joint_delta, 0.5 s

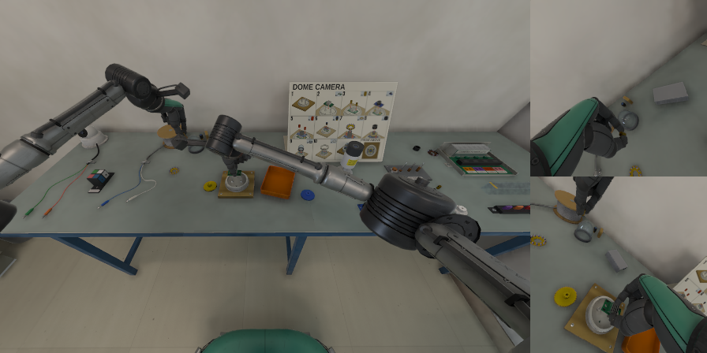R joints 81 5 -72 82 28 -87 68, 594 94 786, 0 0 -100, 100 1 0, 5, tips 16 33 124, 16 62 125, 6 44 66, -10 42 59, -22 41 53. L joints 85 44 -59 74 55 -67 27, 715 277 842, 0 0 -100, -100 0 0, 0, tips 15 -34 124, 16 -55 125, 6 -44 72, -10 -40 64, -22 -39 58. Torso joints 144. Base. Head 0 32. Camera 202 1 1179, 68 0 -74, 0 -100 0

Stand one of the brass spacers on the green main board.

R497500496500492508503495t500505499i500496498m500500500r500500500l500500501 Lt500497499i500503499m500500500r500500500l500500500 B500500500
